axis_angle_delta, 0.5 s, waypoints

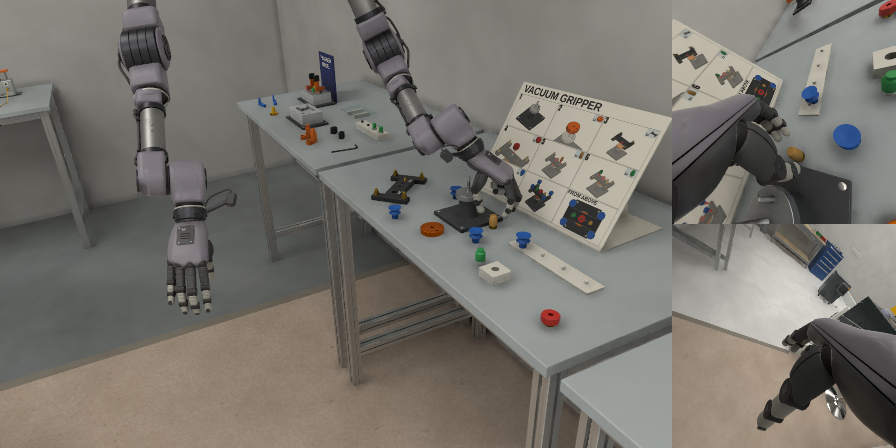R 615 -96 43, 0 0 -100, 100 0 0, 96, tips 15 -12 123, 26 105 124, 5 106 125, -16 106 122, -40 102 103. L 409 544 49, 0 0 -100, -50 -87 0, 42, tips 15 -18 124, 23 -75 125, 5 -75 125, -11 -40 66, -27 -37 60. Base. Camera 1552 154 640, -89 2 -46, 6 99 -8

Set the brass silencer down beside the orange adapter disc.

right position: 0.0 0.0 0.0; thumb: 0.0 0.0 0.0
left position: -0.1 -0.1 -1.6; rotation: -0.30 0.96 0.00 0.7; gripper: 1.9; thumb: 0.0 -1.4 0.0; index: -0.1 1.3 0.0; middle: 0.0 1.2 0.0; ring: 0.0 0.0 0.0; little: 0.0 0.0 0.0
base: 0.0 0.0 0.0
